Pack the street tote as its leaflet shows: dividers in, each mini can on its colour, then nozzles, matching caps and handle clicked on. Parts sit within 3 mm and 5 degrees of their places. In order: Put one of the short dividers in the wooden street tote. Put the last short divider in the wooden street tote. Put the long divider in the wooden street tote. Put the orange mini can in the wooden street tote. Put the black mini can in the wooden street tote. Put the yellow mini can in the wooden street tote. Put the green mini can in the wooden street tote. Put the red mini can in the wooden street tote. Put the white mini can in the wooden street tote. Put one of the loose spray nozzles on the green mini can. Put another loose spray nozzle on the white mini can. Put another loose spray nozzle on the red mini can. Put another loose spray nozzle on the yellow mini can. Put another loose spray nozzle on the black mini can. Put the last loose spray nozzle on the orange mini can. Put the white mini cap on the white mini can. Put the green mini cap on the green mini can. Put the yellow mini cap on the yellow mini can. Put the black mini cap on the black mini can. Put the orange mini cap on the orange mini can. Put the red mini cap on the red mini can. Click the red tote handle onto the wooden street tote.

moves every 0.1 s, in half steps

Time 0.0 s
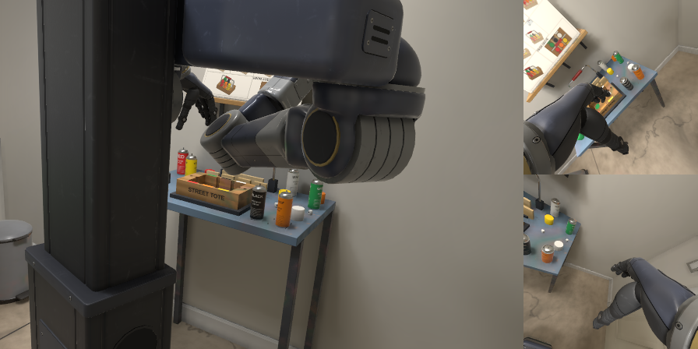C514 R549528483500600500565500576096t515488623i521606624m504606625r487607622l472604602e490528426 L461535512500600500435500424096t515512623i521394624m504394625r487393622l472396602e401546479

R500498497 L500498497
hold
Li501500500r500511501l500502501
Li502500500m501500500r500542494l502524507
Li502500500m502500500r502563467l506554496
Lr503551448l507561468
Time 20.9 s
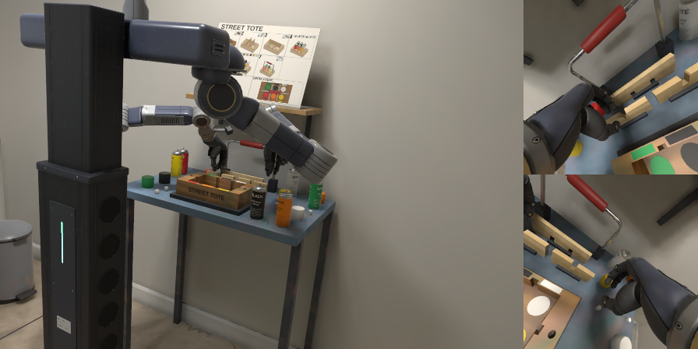C514 R516581593500600500542500591020t515530624i524565624m506565625r490540565l479539559e539549500 L465591628500600500458500409020t515470624i524435624m506435625r490460565l479461559e375548597

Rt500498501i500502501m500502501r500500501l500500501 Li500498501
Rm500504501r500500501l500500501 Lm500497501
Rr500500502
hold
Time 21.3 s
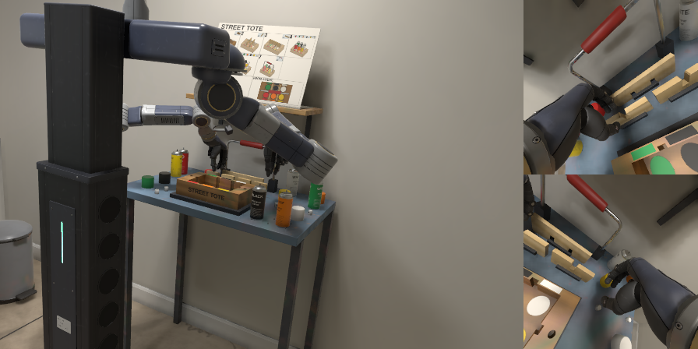C514 R516581593500600500542500591025t515527625i523567625m506567625r490540566l479539560e539548500 L465591628500600500458500409026t515473624i524433625m506433626r490460566l479461560e375548597

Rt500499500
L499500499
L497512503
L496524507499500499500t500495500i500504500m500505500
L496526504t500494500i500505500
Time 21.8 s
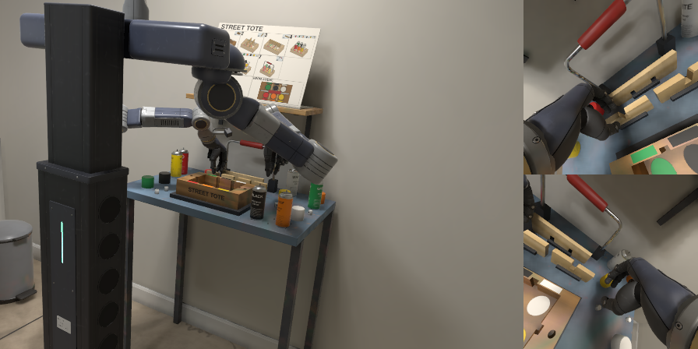C514 R516581593500600500542500591025t515527625i524567625m506567625r490540566l479539560e539548500 L465594629500600500458500409021t515471625i524434626m506435626r490460566l479461560e374549597

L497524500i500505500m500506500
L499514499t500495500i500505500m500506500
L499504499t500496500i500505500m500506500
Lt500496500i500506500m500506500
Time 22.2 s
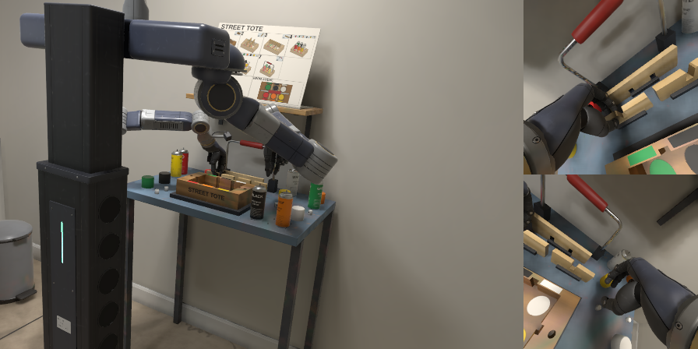C514 R516581593500600500542500591025t515527625i524567625m506567625r490540566l479539560e539548500 L465597629500600500458500409010t515466625i524441626m506441626r490460566l479461560e374551596

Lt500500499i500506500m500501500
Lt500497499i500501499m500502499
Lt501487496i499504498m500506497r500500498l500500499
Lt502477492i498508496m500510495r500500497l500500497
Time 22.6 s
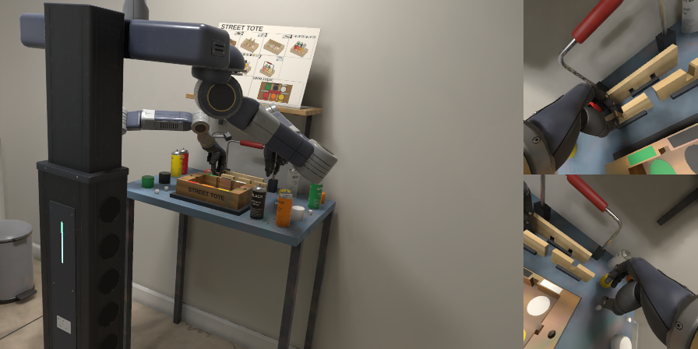C514 R516581593500600500542500591025t515527625i524567625m506567625r490540566l479539560e539548500 L464597629500600500458500409008t515465624i524442625m506442626r490460565l479461559e374551595

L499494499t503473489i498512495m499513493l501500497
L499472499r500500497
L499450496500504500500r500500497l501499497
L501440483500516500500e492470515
